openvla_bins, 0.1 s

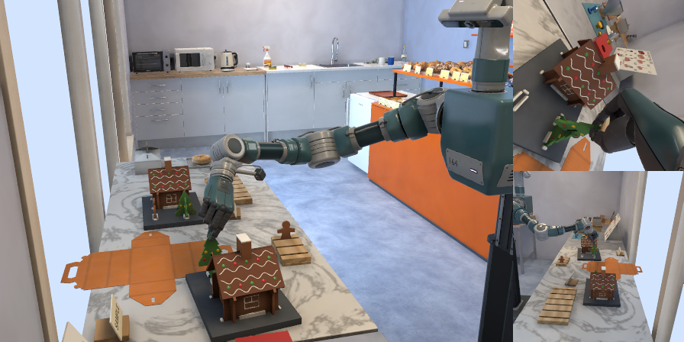R -109 154 1187, -38 92 11, 26 22 -94, 0, tips 16 38 124, 16 54 126, 6 45 63, -10 43 56, -22 42 51. Base. Camera 630, -2 -96 -29

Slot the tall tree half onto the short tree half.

128 129 129 127 125 126 0 128 128 128 128 128 128 128 128 128 128 128 128 128 128 128 128 128 128
